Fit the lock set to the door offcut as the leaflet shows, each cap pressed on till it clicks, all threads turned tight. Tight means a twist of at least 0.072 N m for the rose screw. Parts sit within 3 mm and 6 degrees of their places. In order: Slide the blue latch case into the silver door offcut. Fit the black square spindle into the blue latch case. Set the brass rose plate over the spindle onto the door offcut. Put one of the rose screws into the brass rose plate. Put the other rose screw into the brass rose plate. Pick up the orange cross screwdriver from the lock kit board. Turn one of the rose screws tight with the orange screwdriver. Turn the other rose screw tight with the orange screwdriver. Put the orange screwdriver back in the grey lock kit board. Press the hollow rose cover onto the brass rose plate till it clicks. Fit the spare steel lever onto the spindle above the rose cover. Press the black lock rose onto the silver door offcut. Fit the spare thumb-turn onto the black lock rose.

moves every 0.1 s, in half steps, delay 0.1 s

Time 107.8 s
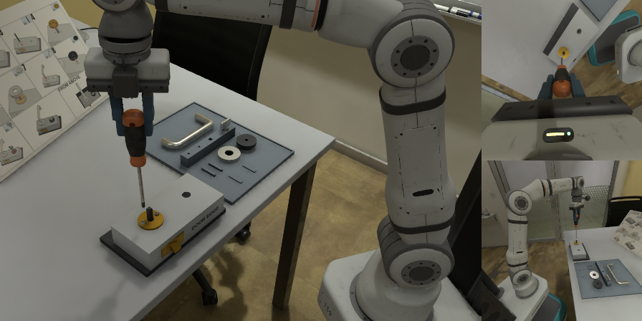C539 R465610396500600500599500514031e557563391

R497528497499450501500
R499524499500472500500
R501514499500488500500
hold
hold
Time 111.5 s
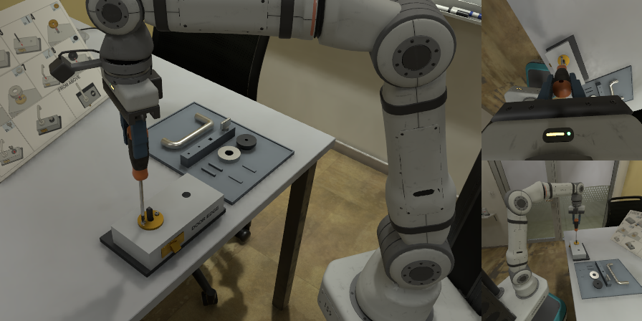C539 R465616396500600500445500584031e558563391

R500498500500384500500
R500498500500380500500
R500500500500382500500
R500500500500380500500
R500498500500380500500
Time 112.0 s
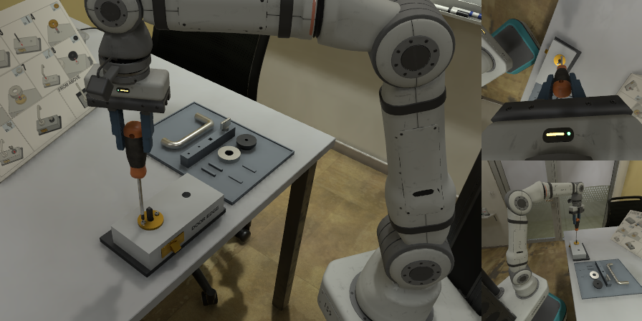C539 R465616396500600500400500497031e557563391

R500498500500380500500
R500500500500380500500
R500500500500380500500
R500500500500380500500
R500498500500380500500
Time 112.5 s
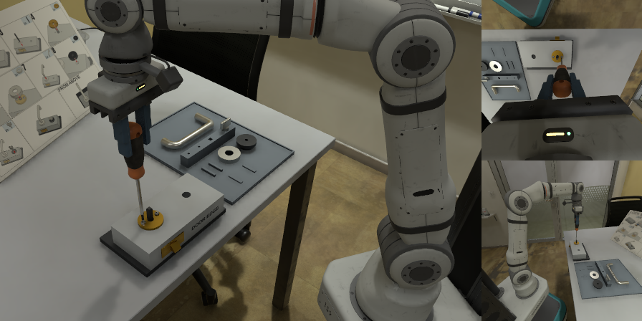C539 R464616396500600500455500411031e557563391

R503498500500380500500
R501498501500380500500
R500500500501380501500
R500500500501380501500
R501500499500380500500
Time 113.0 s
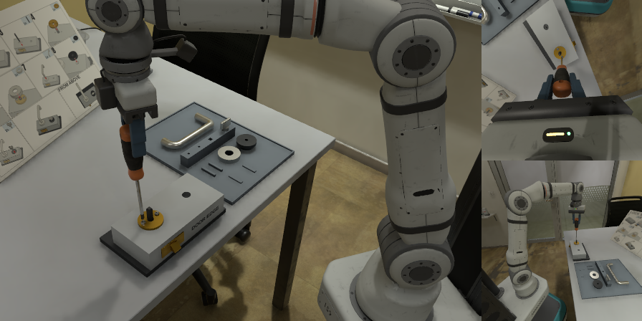C539 R465616396500600500565501424031e558563391

R500498500500380500500
R500500500500380500500
R500498500500380500500
R500500500500380500500
R500500500500388500500
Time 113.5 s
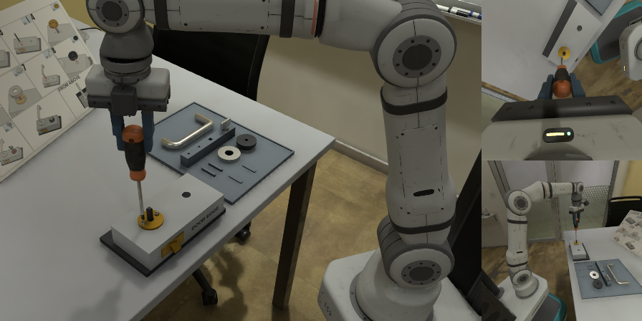C539 R465616396500600500598500520031e558563391

R500506500500428500500
R500512500500470500500
R500512500
hold
hold
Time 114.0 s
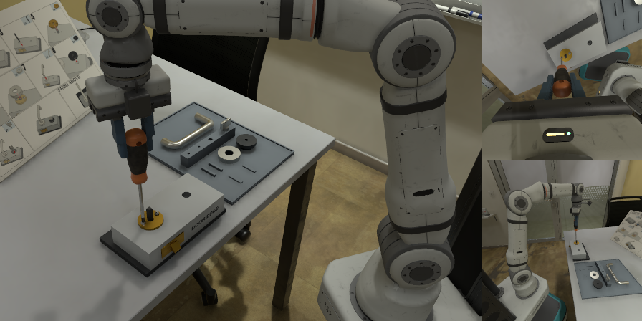C539 R465618396500600500586500551031e558563391

hold
R500502500500548500500
R500502500500596500500
R500502500500620500500
R500502500500622500500
R500502500500622500500
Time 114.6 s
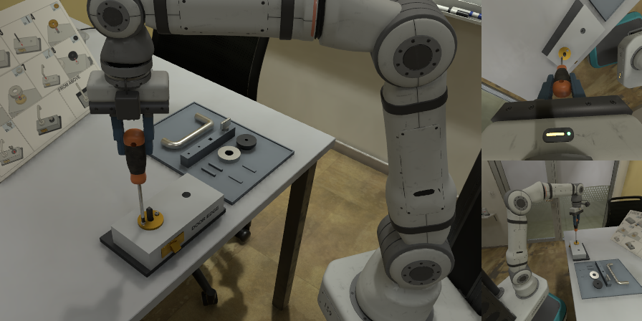C539 R465618396500600500600500501031e558563391

R499502501500622500500
R499502501500622500500
R499502501500622500500
R500502500500622500500
R500502500500622500500
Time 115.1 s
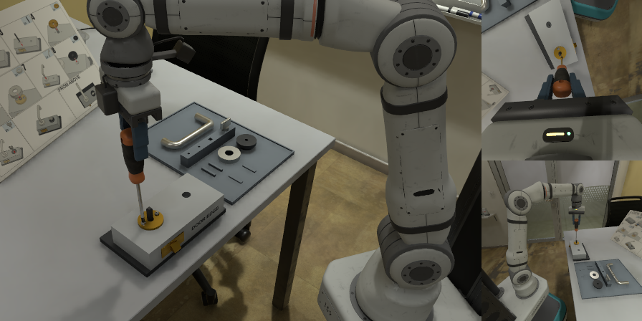C539 R465618396500600500548500412031e558563391

R500502500500622500500
R500502500500622500500
R500502500500622500500
R500502500500622500500
R499502501500622500500
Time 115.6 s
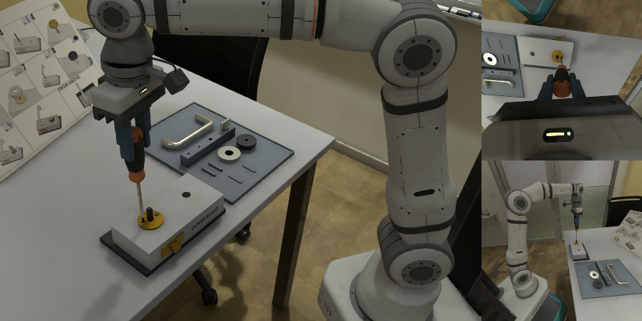C539 R465618396500600500437500422031e558563391

R499502501500622500500
R500502500500622500500
R500502500500622500500
R500502500500620500500
R500502500500620500500
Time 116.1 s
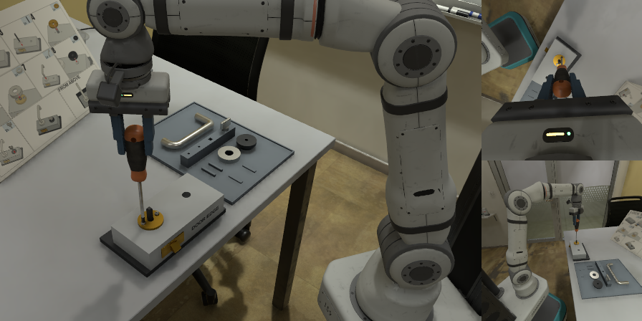C539 R465618396500600500402500518031e558563391

R500502500500622500500
R500502500500614500500
R500496500500574500500
R500488500500522500500
R500488500500458500500
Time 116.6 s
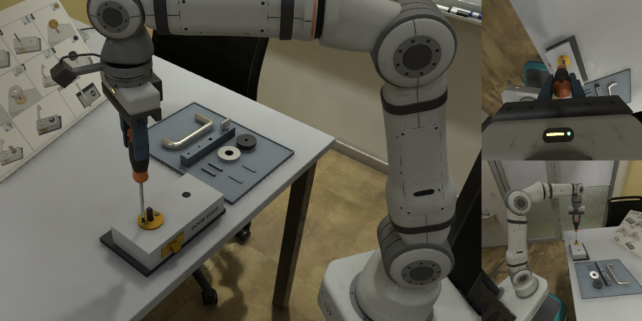C539 R465618396500600500447500585031e558563391

R500494500500410500500
R500500500500386500500
R500498500500382500500
R500498500500380500500
R500500500500380500500
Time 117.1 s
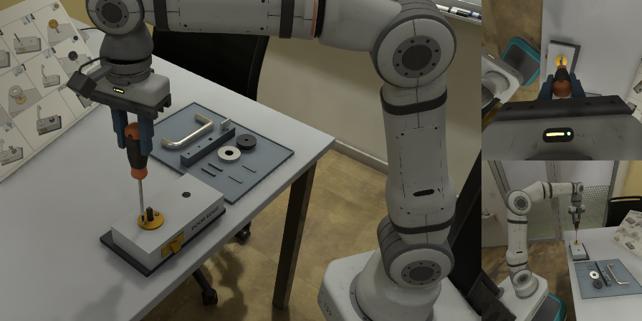C539 R465617396500600500404500529031e558563391

R501500501500380500500
R501498501500380500500
R500498500500380500500
R500500500500380500500
R500500500500380500500
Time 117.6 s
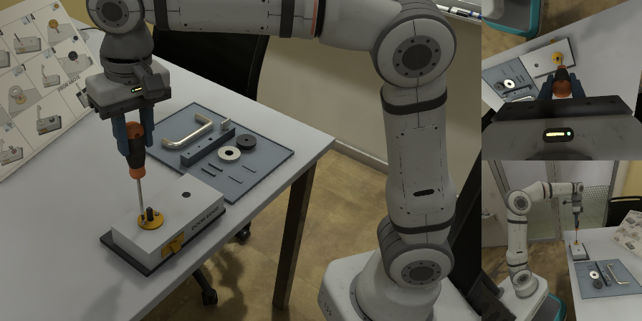C539 R465616396500600500436500423031e558563391

R500498500501380501500
R500498500501380501500
R500500500500380500500
R500500500500380500500
R500500500500380500500
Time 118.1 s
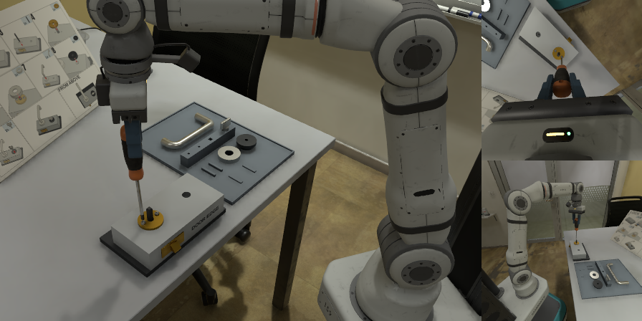C539 R465616396500600500527500404031e558563391

R500498500501380501500
R500498500501380501500
R500500500500380500500
R500500500500380500500
R500500500500380500500
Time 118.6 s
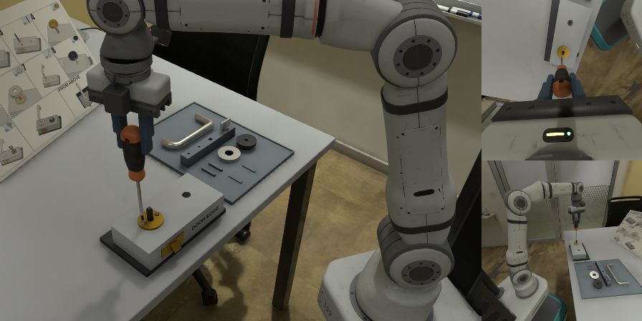C539 R465616396500600500597500478031e558563391

R503500500501388501500
R501506501500426500500
R500512500500470500500
hold
R500504500
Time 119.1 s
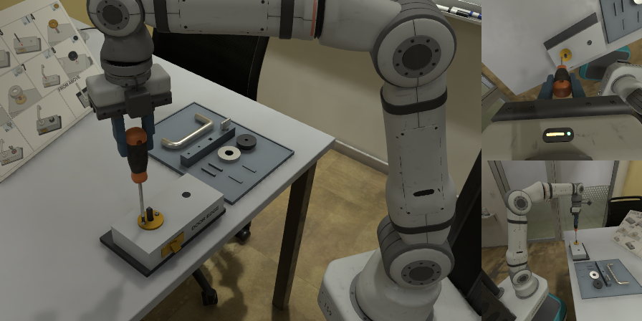C539 R465618396500600500586500551031e558563391

hold
hold
R500502500500548500500
R500502500500596500500
R500502500500620500500
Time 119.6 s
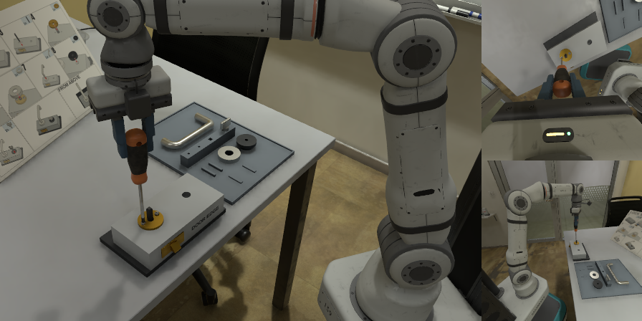C539 R465618396500600500591500541031e558563391

R500502500500620500500
R500502500500622500500
R500502500500622500500
R499504501500622500500
R499504501500622500500
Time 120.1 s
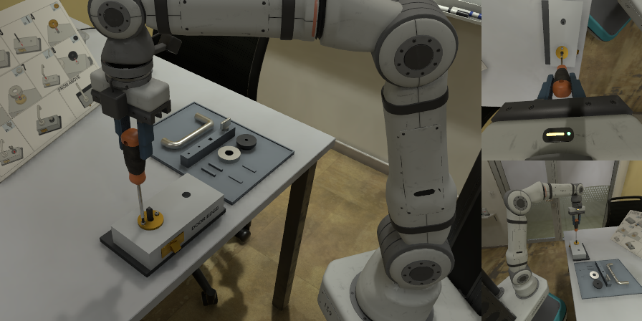C539 R465618396500600500574500432031e558563391

R499504501500622500500
R499504501500622500500
R500504500500622500500
R500504500500622500500
R500504500500622500500
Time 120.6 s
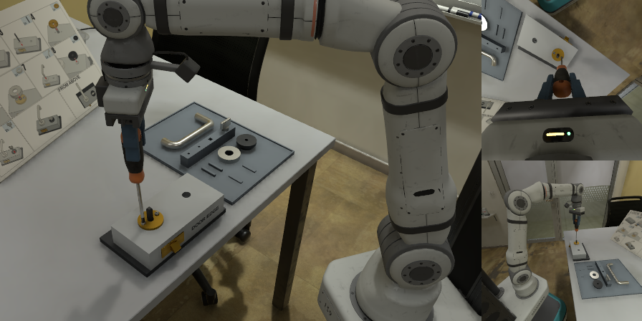C539 R465618396500600500476500403031e558563391

R499504501500622500500
R499504501501622499500
R499504501501622499500
R500504500500622500500
R501504501500624500500
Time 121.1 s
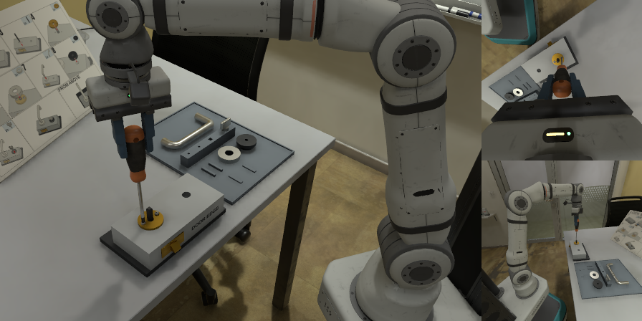C539 R465618396500600500407500464031e557563391

R500504500500624500500
R499504501501622499500
R500504500501622499500
R500502500500614500500
R501496501500574500500
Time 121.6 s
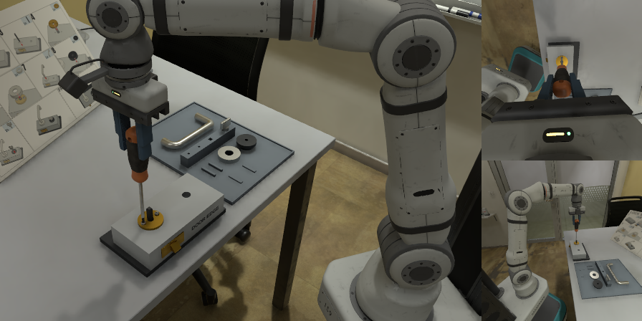C539 R465618396500600500431500573031e558563391

R500490500500524500500
R500488500501458499500
R500492500501410499500
R500500500500386500500
R500500500500380500500
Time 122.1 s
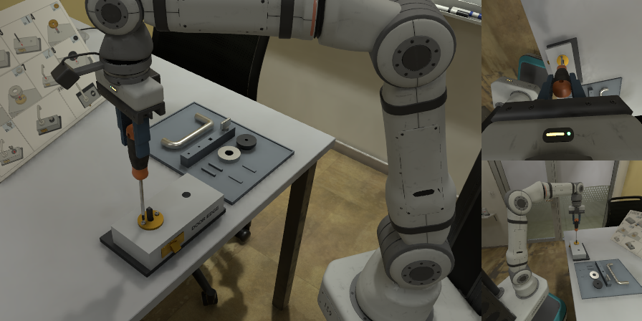C539 R465617396500600501425500566031e557563391

R500498500500380500500
R500500500500380500500
R501500501500380500500
R501498501500380500500
R500498500500380500500
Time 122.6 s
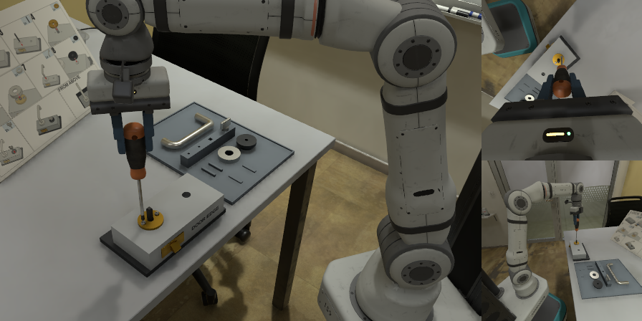C539 R465617396500600500406500466031e558563391

R500500500500380500500
R500500500500380500500
R500500500501380499500
R500498500501380499500
R500498500500380500500
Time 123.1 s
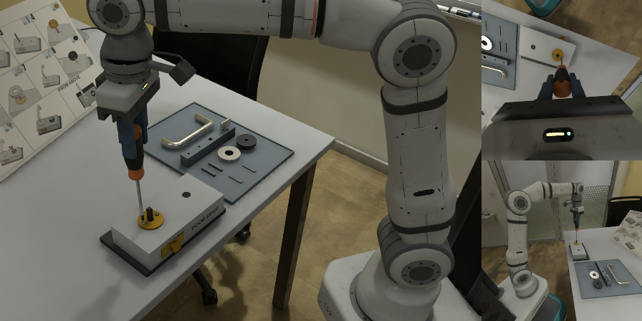C539 R465617396500600500496500400031e558563391

R500500500500380500500
R500500500500380500500
R500500500500380500500
R500498500500380500500
R500498500500380500500
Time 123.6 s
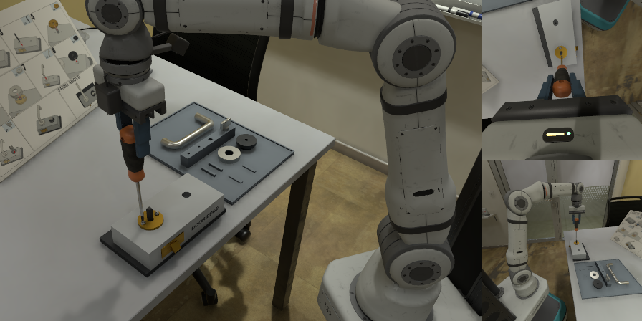C539 R465617396500600500580500439031e558563391

R500498500500380500500
R500500500500380500500
R500502500500388500500
R500508500500428500500
R500512500499470501500
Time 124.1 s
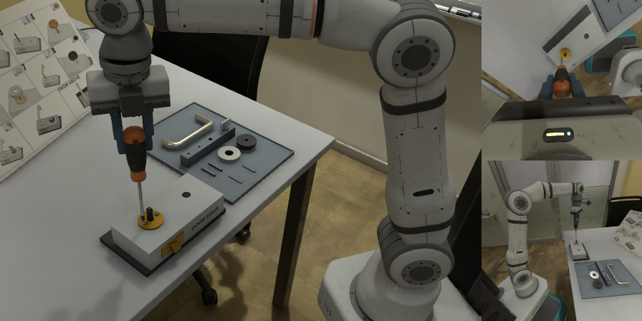C539 R464617396500600500589500546031e557563391

R501510499
hold
R500504500
hold
R500504500500508500500
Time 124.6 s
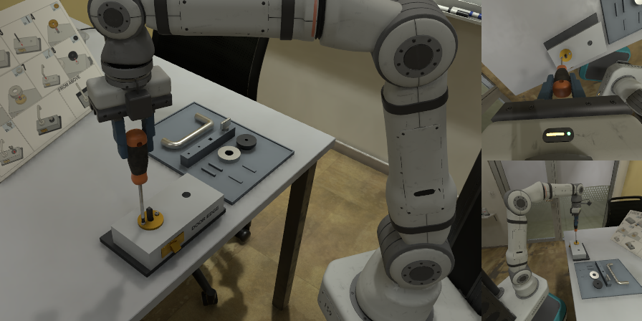C539 R465618396500600500586500551031e558563391

R500504500500548500500
R500504500500592500500
R499504501500616500500
R497504500500622500500
R499504501500622500500
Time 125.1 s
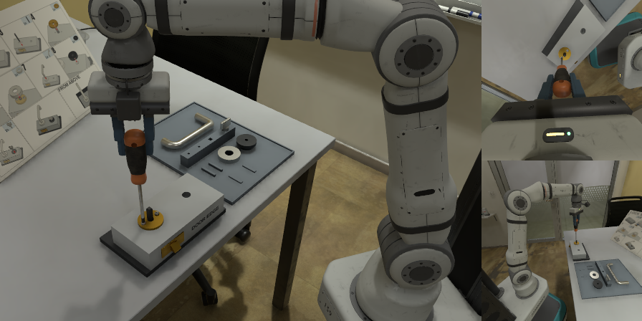C539 R465618396500600500600500501031e558563391

R500504500500622500500
R500504500500622500500
R499504501500624500500
R499504501500624500500
R499504501500622500500
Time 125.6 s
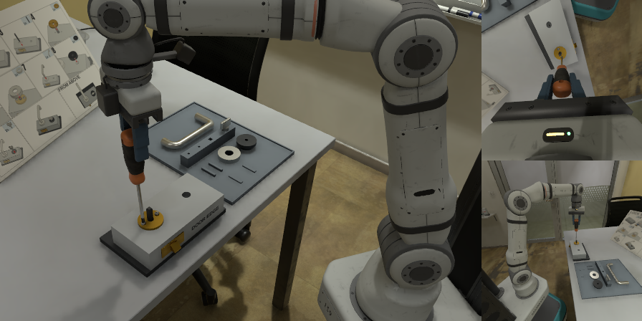C539 R465618396500600500549500413031e558563391

R500504500500622500500
R500504500500622500500
R500504500500622500500
R499504501500622500500
R499504501500622500500
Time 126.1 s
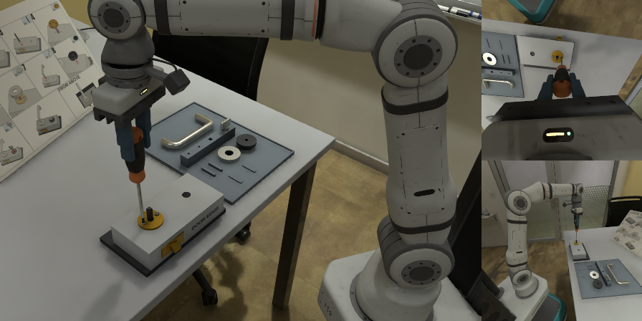C539 R465618396500600500447500415031e558563391

R499504501501622499500
R500504500501622499500
R500504500501624499500
R501504501500624500500
R500504500500622500500
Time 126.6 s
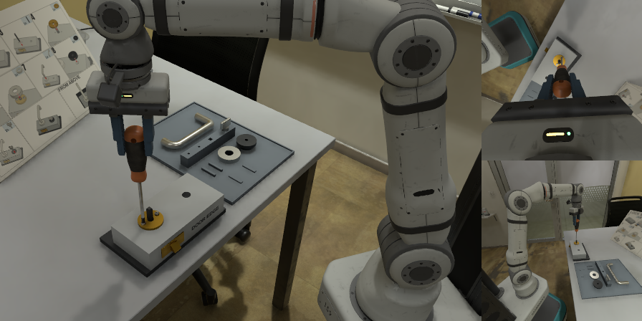C539 R465618396500600500402500517031e558563391

R500504500500622500500
R500504500501614499500
R499496501500574500500
R500490500500524500500
R500490500500460500500
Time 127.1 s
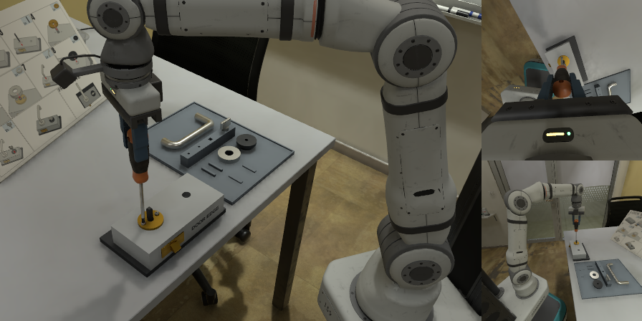C539 R465618396500600500447500585031e558563391

R500494500500410500500
R500498500500386500500
R501500501500382500500
R501500501500380500500
R500500500500380500500
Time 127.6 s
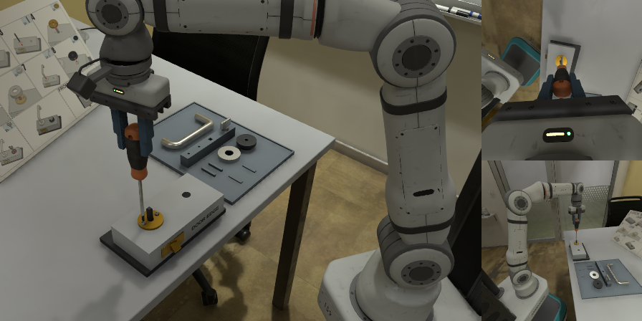C539 R465617396500600500402500519031e558563391

R500498500500380500500
R500498500500380500500
R500498500500380500500
R500500500500380500500
R500500500501380501500
